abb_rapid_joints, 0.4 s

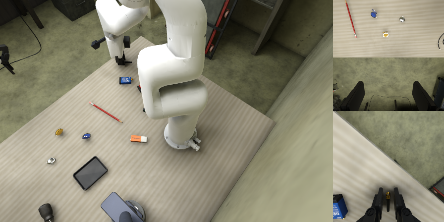R joints -37 18 22 134 -14 30 -43, 493 -433 26, 0 0 -100, 64 -77 0, 22. L joints 19 23 21 84 -8 75 -138, 530 -15 255, 0 0 -100, 0 100 0, 89. Camera -101 -55 757, 31 -37 -88, -76 -65 0
T_ROB_R: MoveAbsJ [-36.6,18.2,22.3,133.5,-13.9,30.5,-43.2], vmax, fine, tool0;
T_ROB_R: g_MoveTo 21.5;
T_ROB_L: MoveAbsJ [19.4,22.8,21.5,84.3,-8.5,74.5,-138.5], vmax, fine, tool0;
T_ROB_L: g_MoveTo 89.0;

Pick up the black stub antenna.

T_ROB_R: MoveAbsJ [-36.5,18.2,22.3,133.6,-14.0,30.3,-43.1], vmax, fine, tool0;
T_ROB_R: g_MoveTo 0.0;
